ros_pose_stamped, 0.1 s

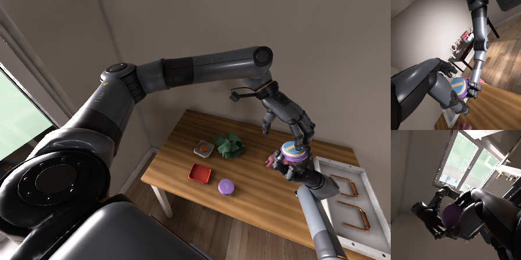R 511 -85 323, 0 36 93, -54 79 -30, 63, tips 17 8 124, 27 88 125, 6 88 124, -14 43 56. L 507 -32 372, 0 -33 -94, 36 88 -31, 88, tips 17 5 123, 28 -99 125, 6 -99 125, -17 -99 121. Camera 119 41 716, 59 35 -73, 52 -86 0
right_pose: {position: {x: 0.5106, y: -0.0846, z: 0.3231}, orientation: {x: -0.175, y: 0.052, z: 0.275, w: 0.944}}
right_gripper: {position: 0.0633}
right_thumb: {thumb_x: 0.0171, thumb_y: 0.0080, thumb_z: 0.1236}
right_index: {index_x: 0.0273, index_y: 0.0877, index_z: 0.1247}
right_middle: {middle_x: 0.0056, middle_y: 0.0879, middle_z: 0.1244}
right_ring: {ring_x: -0.0135, ring_y: 0.0426, ring_z: 0.0560}
left_pose: {position: {x: 0.5071, y: -0.0316, z: 0.3717}, orientation: {x: 0.182, y: 0.969, z: -0.165, w: 0.029}}
left_gripper: {position: 0.0883}
left_thumb: {thumb_x: 0.0167, thumb_y: 0.0055, thumb_z: 0.1235}
left_index: {index_x: 0.0284, index_y: -0.0992, index_z: 0.1246}
left_middle: {middle_x: 0.0056, middle_y: -0.0994, middle_z: 0.1248}
left_ring: {ring_x: -0.0173, ring_y: -0.0990, ring_z: 0.1211}

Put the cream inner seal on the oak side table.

right_pose: {position: {x: 0.5104, y: -0.0845, z: 0.3239}, orientation: {x: -0.176, y: 0.051, z: 0.275, w: 0.944}}
right_gripper: {position: 0.0483}
right_thumb: {thumb_x: 0.0200, thumb_y: 0.0460, thumb_z: 0.1157}
right_index: {index_x: 0.0263, index_y: 0.0685, index_z: 0.1229}
right_middle: {middle_x: 0.0046, middle_y: 0.0672, middle_z: 0.1205}
right_ring: {ring_x: -0.0134, ring_y: 0.0426, ring_z: 0.0559}
left_pose: {position: {x: 0.5111, y: -0.0557, z: 0.3809}, orientation: {x: 0.187, y: 0.966, z: -0.174, w: 0.031}}
left_gripper: {position: 0.0889}
left_thumb: {thumb_x: 0.0167, thumb_y: 0.0060, thumb_z: 0.1235}
left_index: {index_x: 0.0284, index_y: -0.0991, index_z: 0.1247}
left_ring: {ring_x: -0.0169, ring_y: -0.0985, ring_z: 0.1209}
